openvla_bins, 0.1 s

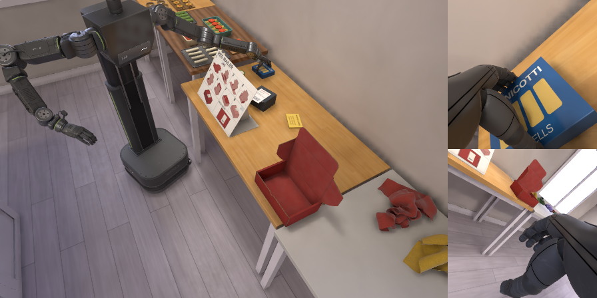R -637 -40 1264, 35 66 67, 91 -5 -42, 60, tips 12 3 104, 18 76 106, 4 75 105, -10 76 102, -23 75 92. L 268 -540 1817, 4 62 78, -87 41 -28, 81, tips 13 16 100, 18 -97 100, 3 -95 102, -10 -96 98, -23 -88 86. Base. Camera 1884, 1 -64 -77

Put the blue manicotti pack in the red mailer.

128 128 128 128 128 128 188 128 128 128 128 128 128 128 128 128 128 128 128 128 128 128 128 126 126 128 128 128 255 128 128 128 128 128 128 128 128 128 128 128 128 128 128 128 128 128 128
